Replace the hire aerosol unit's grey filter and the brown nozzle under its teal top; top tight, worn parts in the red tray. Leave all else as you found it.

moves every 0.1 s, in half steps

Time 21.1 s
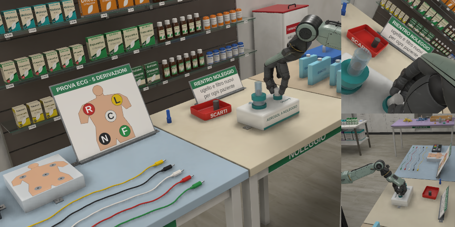C521 R582622598500600501446499584014t519538648i530571650m508571649r486552568e673580528

hold
R501516498
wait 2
R501510498
R501504498
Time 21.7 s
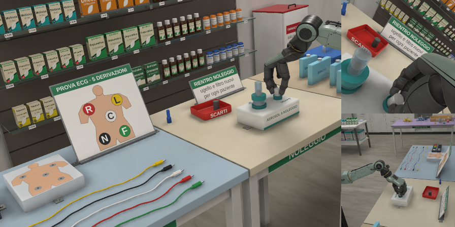C521 R582622598500600501446499584014t519538648i531571650m508571649r486552568e673580528

R500500500
R500498500
R502496501
hold
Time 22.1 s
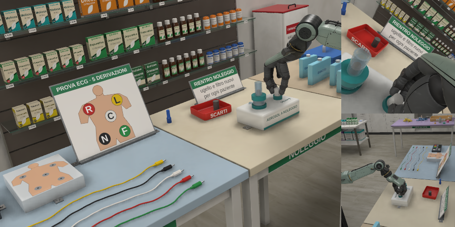C521 R582622598500600500446500584015t519538648i531571650m508571649r486552568e673580529

R500498500
hold
Rt502513496i499493497m500495498
R500498500500502500500t501504499i500498499m500498499
R500498500500504500500t500499500i500501500m500501500
hold
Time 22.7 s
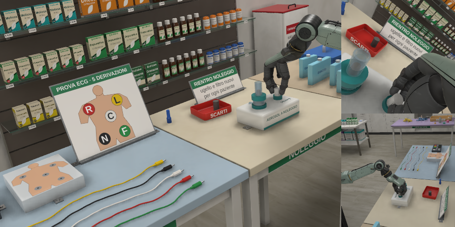C521 R582622598500600500448500585017t519536648i531572650m508572650r486552568e673580529

R500498500500502500500i499501500m500501500
R500500500500504500500t500499500m500501500
R500498500t500497500i500503500m500503500
R500484500500504500500t500493500i500509500m500507500r500499503
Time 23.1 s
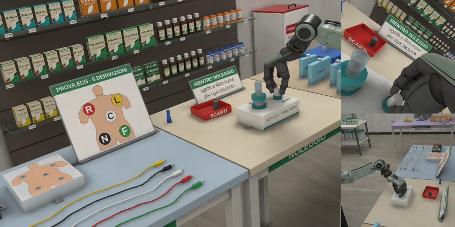C521 R582621598500600500449500586021t519534649i530574650m508574650r486552568e672580529

R498468499500506500500t501491500i500512500m500510500r500499506
R495454496498518499500t501490500i500512500m500512500r500499506
R491446492498530499500t501490500i500510500m500511500r500499506
R483448489500536500500t500490500i500509500m500510500r500499506
